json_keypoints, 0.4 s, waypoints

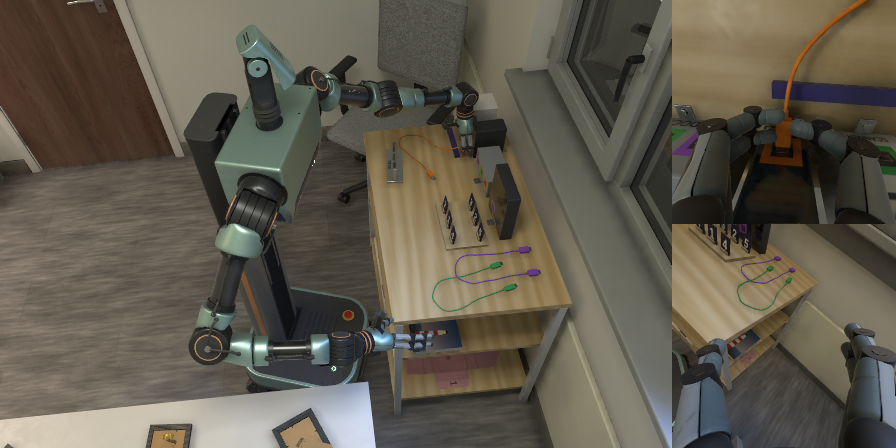R 440 -250 144, 61 62 -49, 79 -47 39, 126, tips 0 -75 146, 12 74 147, -12 74 147. L 504 605 35, 8 -4 -100, -32 95 -6, 7, tips 0 14 130, 12 -7 132, -12 -13 131. Base. Camera 546 -1024 1558, -21 60 -77, 97 25 -8
{"right": {"points": [367.0, -325.1, 202.3, 382.7, -215.7, 115.6, 498.2, -285.0, 172.3], "thumb": [0.0, -74.9, 145.6], "index": [11.5, 73.6, 146.7], "middle": [-11.5, 73.6, 146.7]}, "left": {"points": [494.7, 610.0, 154.2, 500.0, 617.9, 33.8, 508.6, 592.3, 35.6], "thumb": [0.0, 14.1, 129.9], "index": [11.5, -7.2, 131.5], "middle": [-11.5, -12.9, 131.0]}, "base": [0.0, 0.0, 0.000]}

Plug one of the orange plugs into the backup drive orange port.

{"right": {"points": [370.9, -321.6, 201.7, 385.8, -212.8, 114.1, 501.8, -282.0, 169.8]}, "left": {"points": [505.1, 612.6, 157.9, 514.7, 618.0, 38.0, 521.1, 599.1, 39.4], "thumb": [0.0, -11.1, 109.5], "index": [11.5, 15.0, 115.5], "middle": [-11.5, 9.9, 116.5]}, "base": [-0.3, -0.1, 0.000]}
